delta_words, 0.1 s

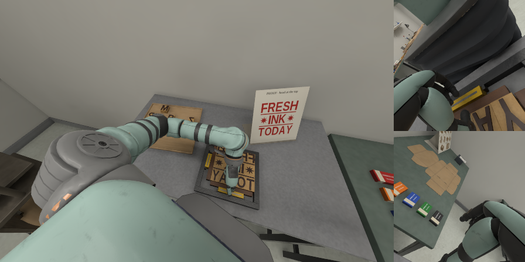R 569 306 -6, 0 100 0, 90 0 -44, 53, tips 12 -5 105, 13 84 105, 5 36 62. L 109 547 156, 1 100 0, 0 0 100, 16, tips 14 -20 90, 14 -60 91, 5 -37 62. Base. Head 35 50. Camera 1472, -2 78 62, 100 2 0

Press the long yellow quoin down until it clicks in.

R right 0 open 1t501500501i500500500m500500500 L right 8 down 1 near 13 cw 9 open 1t500500500i500500500m500500500 B500500500 E500500
